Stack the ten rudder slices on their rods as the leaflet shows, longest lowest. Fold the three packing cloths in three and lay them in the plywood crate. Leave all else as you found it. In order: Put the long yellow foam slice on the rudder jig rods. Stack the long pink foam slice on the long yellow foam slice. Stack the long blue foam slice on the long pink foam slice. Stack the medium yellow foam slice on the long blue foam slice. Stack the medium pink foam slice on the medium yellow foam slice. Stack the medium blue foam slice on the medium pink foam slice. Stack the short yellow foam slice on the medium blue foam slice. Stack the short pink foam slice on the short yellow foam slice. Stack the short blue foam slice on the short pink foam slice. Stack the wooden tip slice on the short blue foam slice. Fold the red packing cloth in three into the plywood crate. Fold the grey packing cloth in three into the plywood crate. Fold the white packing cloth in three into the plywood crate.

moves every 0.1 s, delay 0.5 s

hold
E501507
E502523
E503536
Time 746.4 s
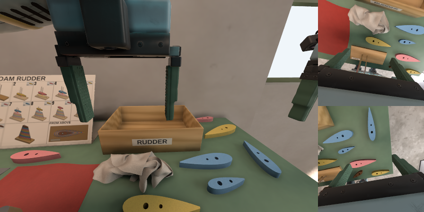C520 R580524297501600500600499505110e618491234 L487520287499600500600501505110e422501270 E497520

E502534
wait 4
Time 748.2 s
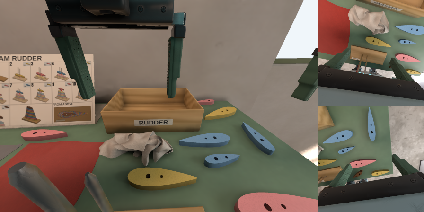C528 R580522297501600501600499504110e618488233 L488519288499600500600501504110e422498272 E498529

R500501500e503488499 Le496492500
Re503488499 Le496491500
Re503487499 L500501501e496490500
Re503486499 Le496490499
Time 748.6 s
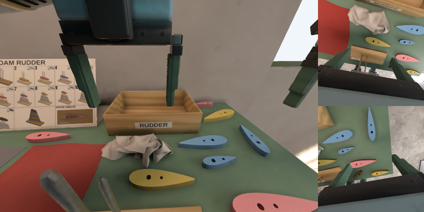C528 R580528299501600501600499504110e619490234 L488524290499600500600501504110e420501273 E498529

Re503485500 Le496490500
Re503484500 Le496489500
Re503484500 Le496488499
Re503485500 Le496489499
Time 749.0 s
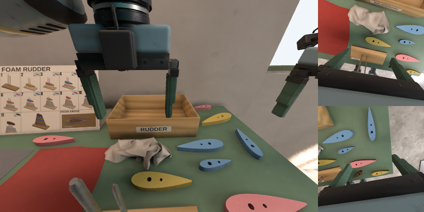C528 R580535302501600500600499504110e620492237 L488532292499600500600501504110e419504276 E498528

Re502485501 Le497489500
Re502485501 Le497489500
R500500499e502485501 Le497489500
Re502485501 Le497489500
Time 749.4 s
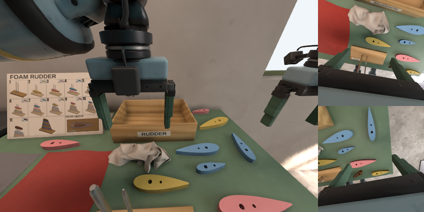C528 R580544305501600500600499504110e621494239 L488541295499600500600501504110e417509278 E498528

Re501485502 Le498489500
Re501485502 L500500501e498489500
Re501485503 Le498490500
Re501485503 Le498489500
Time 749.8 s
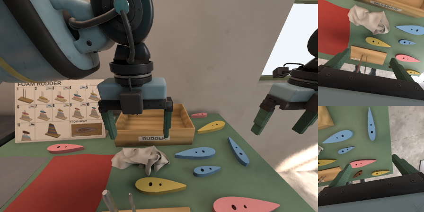C528 R580554307501600501600499504110e622497242 L488550298499600500600501504110e415513281 E498528

Re500484503 Le498488500
Re500484503 Le498488500
Re500484504 Le499488500
Re500483504 Le499487499
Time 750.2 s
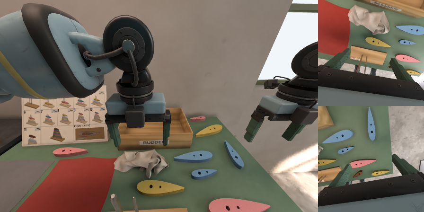C528 R580562310501600500600499504110e622499245 L487559300499600500600501504110e414517283 E498528

Re499482504 Le499487499
Re498482504 Le499487499
Re498483505 Le500487498
R500500499e498483505 Le500487498
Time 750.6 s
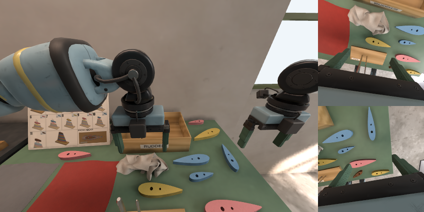C528 R580572312501600500600499504110e622502249 L487568303499600500600501504110e413521286 E498529

Re497482505 L500500501e501485497
Re497483505 L500500501500499500500e501486497
Re497486505 Le501489497
R500499500e497487504 Le501490497
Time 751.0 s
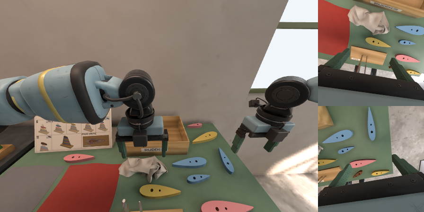C528 R580582315501600500600499504110e622504255 L487578306499600500600501504110e413526288 E498528

Re497489503 Le501490497
Re497490502 Le501491497
Re497492502 L500499500e501493497
R500498501e498492501 L500498500e501493497
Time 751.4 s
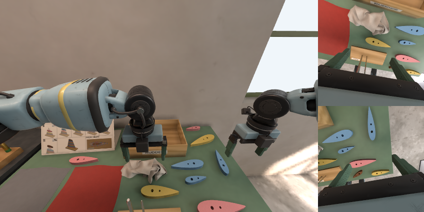C528 R580593320501600500600499504110e620508261 L487589310499600500600501504110e413531291 E498528

R500498500e498494501 Le501494497
Re498495501 L500498500
hold
hold
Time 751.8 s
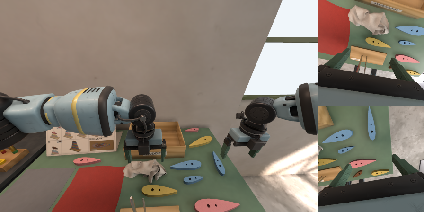C528 R579599323501600500600499504110e619510266 L487596314499600500600501504110e413534294 E498528

hold
hold
E501503
E503519
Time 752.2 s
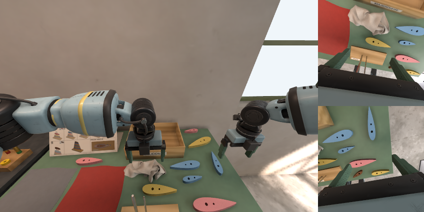C528 R579603326501600500600499504110e618511269 L487599316499600500600501504110e414535295 E498528

E507542
E509558
E508554
hold
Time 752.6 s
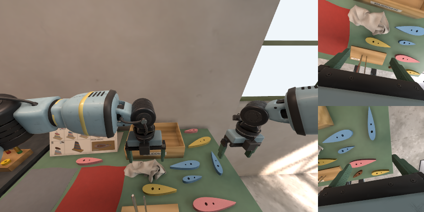C528 R579603326501600500600499504110e618511269 L487599316499600500600501504110e414535295 E498529

hold
hold
hold
hold
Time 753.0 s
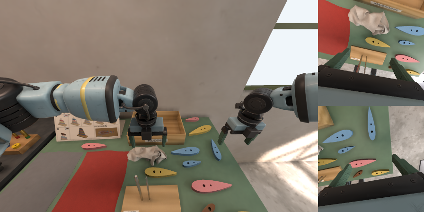C538 R582599324501600500600499501110e619508267 L489595318499600500600501502110e415532299 E499538

hold
hold
B504500500
B515500500
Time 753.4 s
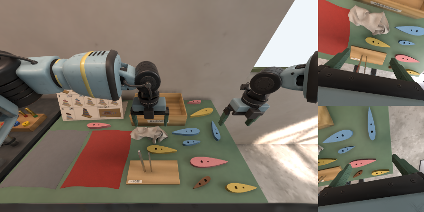C543 R583597324501600500600499500110e619506266 L490593318499600500600501501110e416530300 E500543

B531500500
B544500500
B548500500
B543500500
B530500500
B513500500
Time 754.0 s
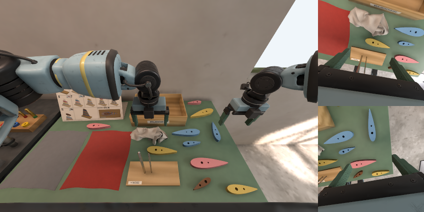C543 R583596325501600501600499500110e619506268 L490593319499600501600501501110e416530302 E500543

hold
hold
hold
hold
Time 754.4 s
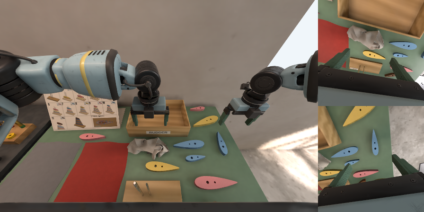C543 R583597324501600500600499500110e619506265 L490593318499600499600501501110e416530299 E500543

hold
hold
hold
hold
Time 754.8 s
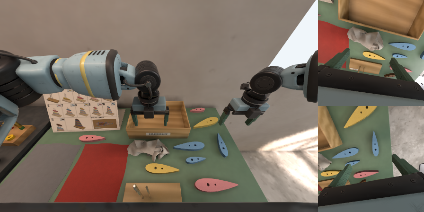C543 R583597324501600501600499500110e619506267 L490593319499600500600501501110e416530301 E500543

R501500501
R503499501500502500500
R507496501501504500500
R510493502502506501500
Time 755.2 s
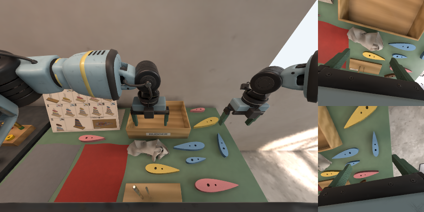C543 R583597324501600501600499500110e619506266 L490593318499600500600501501110e416530300 E500543

R513492503502509501500
R517491503502511501500
R520489503503512501500
R523487502504514502500
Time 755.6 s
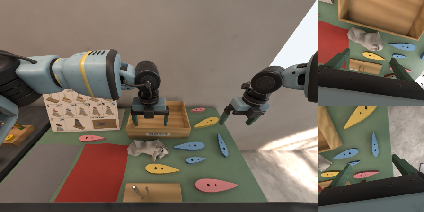C543 R584596324501600501600499497110e620506265 L490593318499600500600501501110e416530300 E500543

R525487501504517503500
R527487501503518503500
R528486500503519504500
R529486499504521505500e513504476
